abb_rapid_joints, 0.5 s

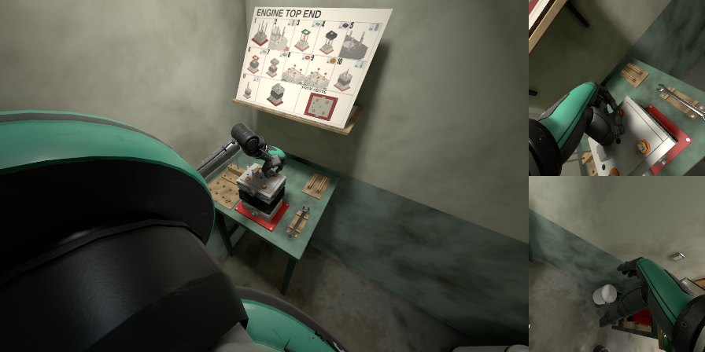R joints 18 73 28 112 78 -103 14, 377 -440 493, 0 0 -100, 100 0 0, 96, tips 15 -12 123, 21 106 124, 4 106 125, -13 107 122, -28 104 102. L joints -8 40 11 121 40 -75 6, 419 342 187, -1 1 -100, -99 11 1, 2, tips 18 -34 106, 18 -58 107, 6 -44 65, -10 -42 58, -21 -40 52. Torso joints 405. Base. Head 43 45. Camera 63 56 640, 51 48 -71, 68 -73 -1
T_ROB_R: MoveAbsJ [18.0,72.8,28.1,112.3,77.7,-103.0,13.9], vmax, fine, tool0;
T_ROB_R: g_MoveTo 96.0;
T_ROB_R: Set_thumb [14.9,-12.0,123.1];
T_ROB_R: Set_index [21.1,105.6,124.2];
T_ROB_R: Set_middle [3.9,106.3,125.3];
T_ROB_R: Set_ring [-12.6,106.7,121.6];
T_ROB_R: Set_little [-28.2,104.4,102.2];
T_ROB_L: MoveAbsJ [-8.0,40.1,11.1,120.8,39.9,-75.3,6.0], vmax, fine, tool0;
T_ROB_L: g_MoveTo 1.8;
T_ROB_L: Set_thumb [17.5,-34.1,105.7];
T_ROB_L: Set_index [18.4,-58.0,107.4];
T_ROB_L: Set_middle [6.5,-43.8,65.0];
T_ROB_L: Set_ring [-10.0,-41.6,57.6];
T_ROB_L: Set_little [-21.5,-40.3,52.4];
Set_torso [404.9];
Set_base [0.0,0.0,0.0];
Set_head [43.0,44.9];

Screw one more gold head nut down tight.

T_ROB_R: MoveAbsJ [18.0,72.7,28.1,112.4,77.6,-103.0,14.0], vmax, fine, tool0;
T_ROB_L: MoveAbsJ [8.3,49.4,1.8,97.1,82.4,-84.5,-59.4], vmax, fine, tool0;
T_ROB_L: g_MoveTo 0.0;
T_ROB_L: Set_thumb [17.6,-37.8,103.5];
T_ROB_L: Set_index [19.5,-51.6,104.2];
T_ROB_L: Set_middle [6.5,-44.8,62.7];
T_ROB_L: Set_ring [-10.0,-41.8,57.0];
T_ROB_L: Set_little [-21.4,-41.2,51.0];
